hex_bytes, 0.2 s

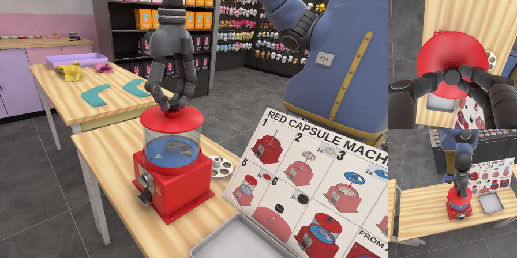R -46 204 520, 0 100 0, 68 0 73, 23, tips 0 -25 176, 15 21 177, -15 20 177. Camera 1243, 2 48 88, 100 -4 0

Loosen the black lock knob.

7FE8007F97FA80930BF25800800800800800800800800800
